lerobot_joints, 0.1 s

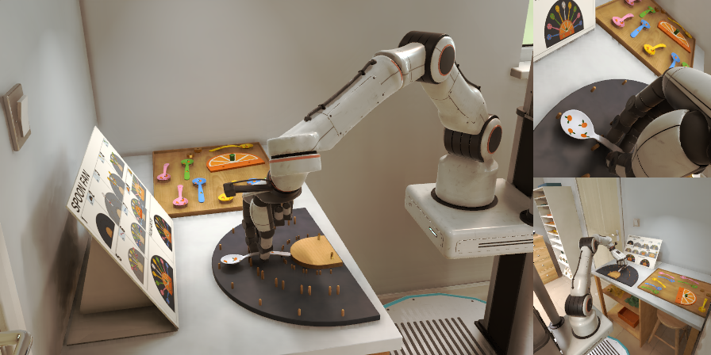R joints -37 42 68 -67 107 89, 639 275 45, 0 0 -100, 19 -98 0, 7, tips 21 52 176, 33 81 178, 9 80 178, -14 61 80, -31 60 72. Torso joints 387. Base. Camera 732 1252 627, -10 -91 -39, -99 12 -2
{"j1.pos": -37.1, "j2.pos": 42.1, "j3.pos": 68.4, "j4.pos": -67.0, "j5.pos": 106.8, "j6.pos": 88.9, "grip.pos": 5, "thumb_x.pos": 21.0, "thumb_y.pos": 52.4, "thumb_z.pos": 176.1, "index_x.pos": 33.4, "index_y.pos": 81.0, "index_z.pos": 177.8, "middle_x.pos": 8.9, "middle_y.pos": 80.4, "middle_z.pos": 178.1, "ring_x.pos": -14.2, "ring_y.pos": 60.9, "ring_z.pos": 79.6, "little_x.pos": -31.5, "little_y.pos": 59.6, "little_z.pos": 72.2, "t1.pos": 387.0, "forward.pos": 0.0, "left.pos": 0.0, "turn_left.pos": 0.0}

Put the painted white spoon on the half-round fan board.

{"j1.pos": -37.1, "j2.pos": 42.5, "j3.pos": 68.6, "j4.pos": -66.7, "j5.pos": 106.1, "j6.pos": 89.6, "grip.pos": 0, "thumb_x.pos": 22.1, "thumb_y.pos": 60.6, "thumb_z.pos": 174.0, "index_x.pos": 33.2, "index_y.pos": 77.7, "index_z.pos": 176.4, "middle_x.pos": 8.2, "middle_y.pos": 75.7, "middle_z.pos": 175.9, "ring_x.pos": -14.3, "ring_y.pos": 61.2, "ring_z.pos": 79.5, "little_x.pos": -30.5, "little_y.pos": 59.6, "little_z.pos": 72.6, "t1.pos": 387.0, "forward.pos": 0.0, "left.pos": 0.2, "turn_left.pos": 0.0}
